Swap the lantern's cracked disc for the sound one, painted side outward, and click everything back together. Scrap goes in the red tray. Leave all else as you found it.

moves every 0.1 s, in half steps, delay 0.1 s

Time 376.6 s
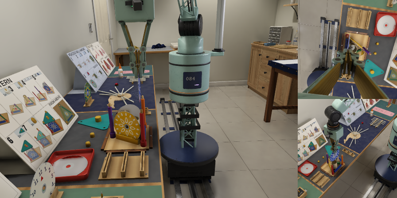C520 R493546431499600497400499499000e530395523

R502592507
R500586500
R500576500
R500556500
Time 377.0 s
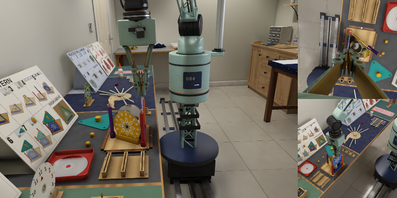C520 R494565433500600501400500499000e527403516

R500540500
R500520500
hold
hold
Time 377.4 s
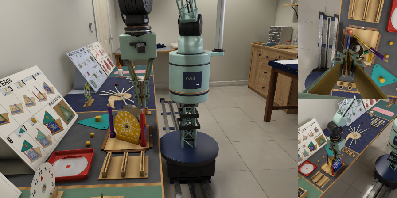C520 R494574433500600500400500499000e526407512

hold
hold
R500512500
R499524502
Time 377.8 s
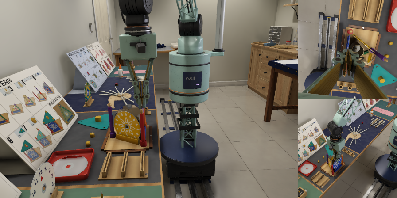C520 R494574433500600500400500499000e526407513

R500530500
R500528500
R500526500
R500524500
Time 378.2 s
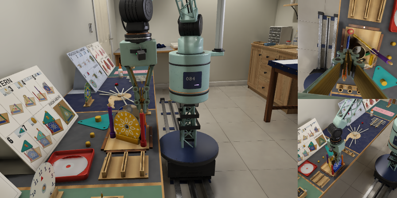C520 R494580434500600500400500499000e525410510

R500512500
hold
hold
R500502500500500500524
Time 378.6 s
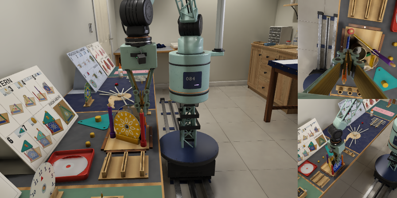C520 R494582434500600500400500499000e524412509

hold
hold
hold
hold
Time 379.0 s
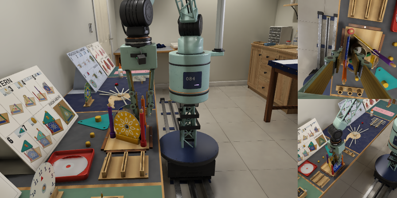C520 R494582434500600500400500499030e524412509

hold
R500486500
R500462500
R499436502
R495418504
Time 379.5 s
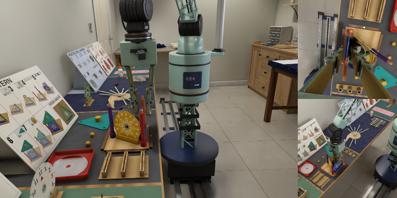C520 R494577434500600500400500499030e525410510

R478424516
R453446535
R431476551501500498520
R419494561
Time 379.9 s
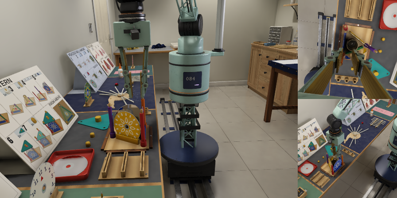C520 R487563438500600499400500499030e525401519

R413498565
R412500567
R412500567
R412500567
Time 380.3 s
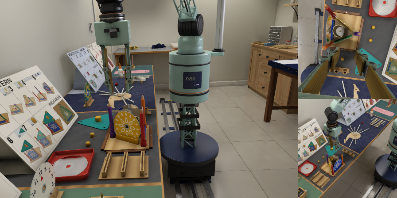C520 R470563452501600499400501499050e515399527

R412506567
R413514565
R419532561
R429554554
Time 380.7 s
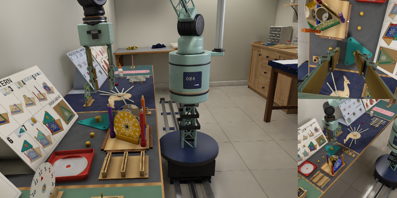C520 R451565466501600499400501499050e504399534

R447576540
R464596525
R482600514
R494594505
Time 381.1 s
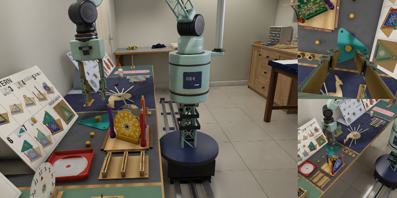C520 R441582473502600500400502499050e492407534

R500574500
R501552498
R503530500
R501512498
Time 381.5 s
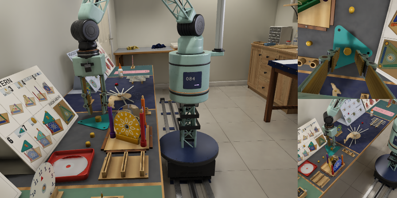C520 R440596474501600500400501499050e486417528

hold
hold
hold
R499518502
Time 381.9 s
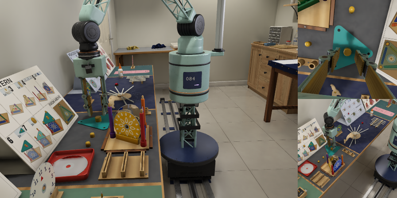C520 R440596474500600500400500499050e486417527

R499534502
R499538502
R502524501
R502512501
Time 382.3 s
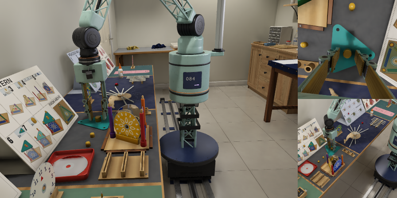C520 R440602474501600500400501499050e484421526

hold
hold
R500500500500502500460
R500500500500502500460
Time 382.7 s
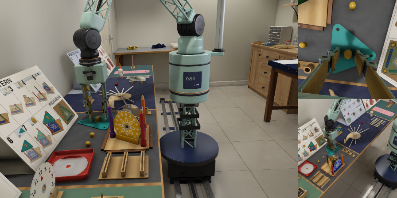C520 R440603474500600500400500500050e484422525

R500500500500500500460
R500500500500498500463
hold
hold
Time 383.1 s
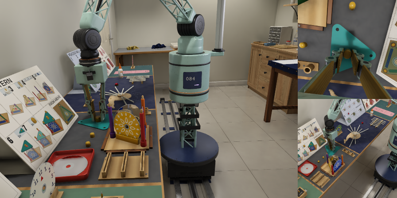C520 R440604474500600500400500500026e484422525

R500500500
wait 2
R500474500
R500446500
R500412500
R500398500
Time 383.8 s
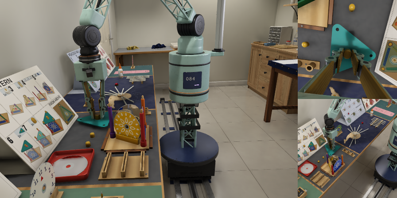C520 R440598474500600500400500500026e486418527

R500388500
R501388498
R510394490
R523402480
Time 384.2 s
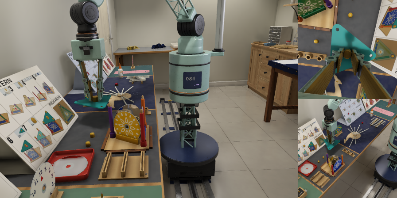C520 R440576474500600499400500500026e493404535

R544430458
R564460438
R578488423
R582498421
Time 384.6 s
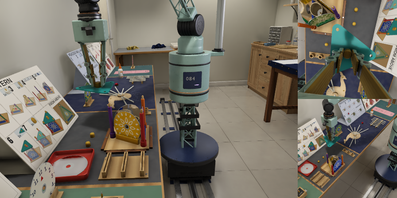C520 R449560466500600500400500500026e503397537

R582500421498500499500
R583500423
R583500423
R581502426
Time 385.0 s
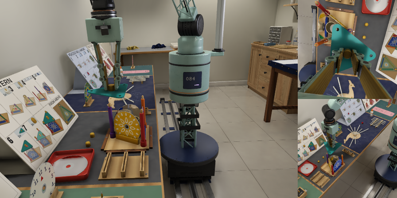C520 R466560450499600501400499500026e513399527

R573504433
R559506445
R537518465
R518524483
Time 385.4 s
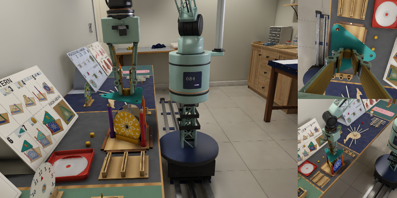C520 R482561436499600501400499500026e522403519

R505518494
hold
hold
hold
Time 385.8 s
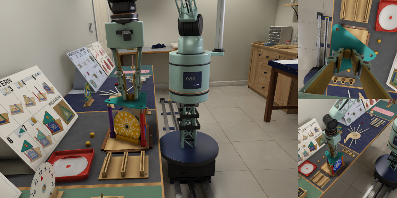C520 R484564433500600500400500500026e522405517

R502508501500502500500
R500514503
R500520500
R500518500
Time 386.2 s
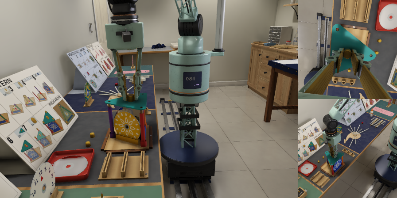C520 R484565434500600500400500501026e522405516

R500518500
R500514500
R500508500
hold
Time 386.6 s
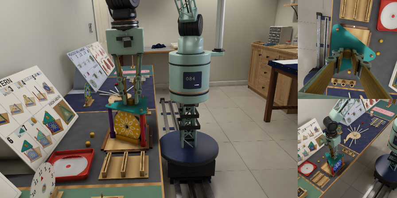C520 R484569434500600500400500501026e521407515

hold
hold
R500502500500500500517
hold
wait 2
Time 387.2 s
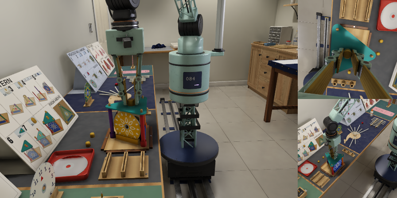C520 R484569434500600500400500501033e521407515

hold
hold
R500494500
R499476504
R498456513
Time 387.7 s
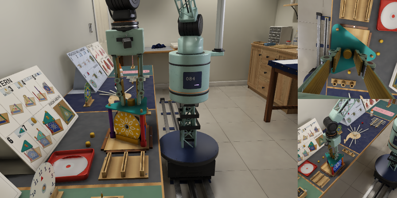C520 R484569434500600500400500501044e521407515

R491458541
R487476570
R482490594
R479496607
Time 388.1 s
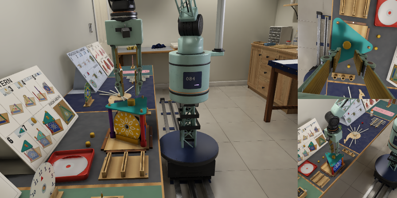C520 R482562442500600499400500500044e521400522

R477506613503498500500
R479518607
R483546585
R488576559
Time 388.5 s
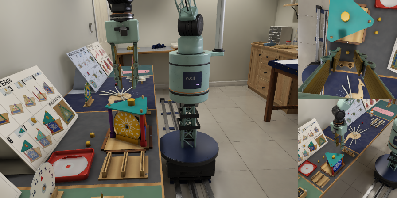C520 R478563464500600498400500500044e518391534

R494604528
R498612509
R502606501
R501592498
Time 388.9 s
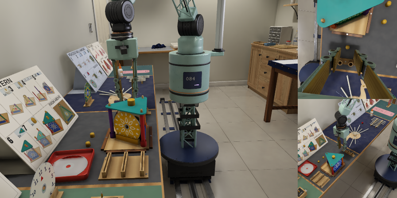C520 R476582472501600500400501500044e511400528

R500566500
R500544500
R502520501
hold
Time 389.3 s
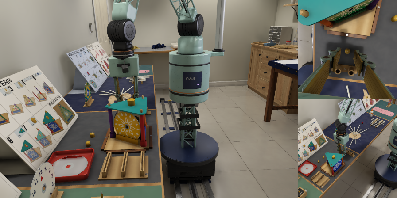C520 R476598472501600501400501500044e506410520

R500500500
hold
R500504500
R500514500
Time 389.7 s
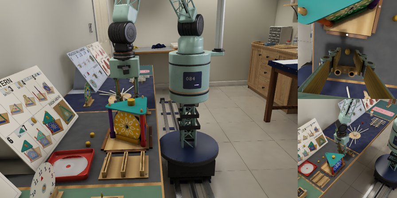C520 R476599472500600500400500500044e506410520

R498528499
R498532499
R500526500
hold
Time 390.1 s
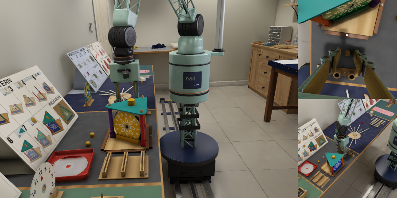C520 R476603472500600500400500500044e504414518

R500504500
hold
R500500500500500500460
R500500500500500500460
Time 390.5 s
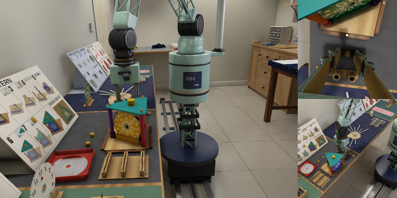C520 R476605472500600500400500500044e504415517

R500500500500500500460
R500500500500500500460
R500500500500500500469
hold
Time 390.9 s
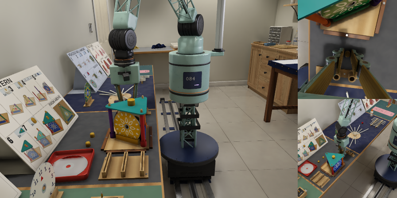C520 R476605472500600500400500500017e504415517

hold
hold
R500472500
R500442500
R500408503
